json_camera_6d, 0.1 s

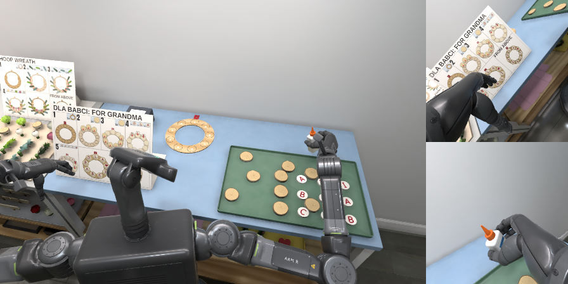R 396 -13 1048, -30 -17 94, 85 -49 18, 38, tips 14 19 124, 20 72 125, 4 72 126, -13 73 121, -28 68 109. L -530 144 897, 4 68 73, -52 64 -57, 96, tips 15 12 123, 21 -106 124, 4 -106 125, -13 -107 122, -28 -104 102. Base. Camera 880, -1 -70 -71
{"right": {"position": [0.396, -0.013, 1.048], "rotation": [-0.433, -0.853, -0.292, 0.850, -0.494, 0.183], "gripper": 0.038, "thumb": [0.014, 0.019, 0.124], "index": [0.020, 0.072, 0.125], "middle": [0.004, 0.072, 0.126], "ring": [-0.013, 0.073, 0.121], "little": [-0.028, 0.068, 0.109]}, "left": {"position": [-0.530, 0.144, 0.897], "rotation": [0.856, 0.358, -0.373, -0.516, 0.641, -0.569], "gripper": 0.096, "thumb": [0.015, 0.012, 0.123], "index": [0.021, -0.106, 0.124], "middle": [0.004, -0.106, 0.125], "ring": [-0.013, -0.107, 0.122], "little": [-0.028, -0.104, 0.102]}, "base": [0.000, 0.000, 0.000]}

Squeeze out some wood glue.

{"right": {"position": [0.463, -0.003, 1.030], "rotation": [-0.169, -0.930, -0.327, 0.984, -0.178, -0.004], "gripper": 0.023, "thumb": [0.015, 0.031, 0.122], "index": [0.021, 0.065, 0.124], "middle": [0.004, 0.069, 0.125], "ring": [-0.013, 0.072, 0.121], "little": [-0.028, 0.068, 0.109]}, "left": {"position": [-0.530, 0.144, 0.898], "rotation": [0.856, 0.357, -0.374, -0.516, 0.640, -0.570], "gripper": 0.096, "thumb": [0.015, 0.012, 0.123], "index": [0.021, -0.106, 0.124], "middle": [0.004, -0.106, 0.125], "ring": [-0.013, -0.107, 0.122], "little": [-0.028, -0.104, 0.102]}, "base": [0.000, 0.000, 0.000]}
